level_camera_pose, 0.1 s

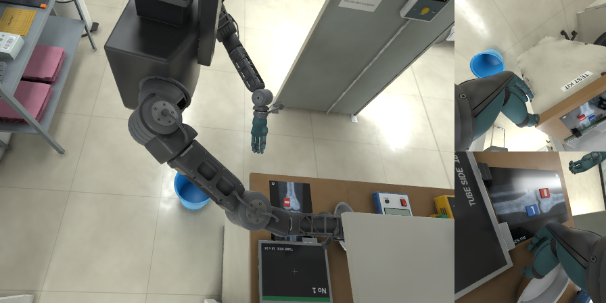R 540 1022 148, 48 81 -33, -34 52 78, 39, tips 14 20 124, 21 73 125, 4 74 125, -12 75 122. L 312 1044 506, 1 9 -100, -3 -100 -9, 39, tips 15 -20 124, 21 -74 126, 4 -74 125, -12 -75 122. Base. Camera 1910, 13 90 42, 99 -15 0
R635755287548581467466552578039t500500500i500500500m500500500r500500500 L578761377501509400497400491039t500500500i500500500m500500500r500500500 B500500500

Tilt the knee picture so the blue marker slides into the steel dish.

R635755287548581467466552578040i500502500
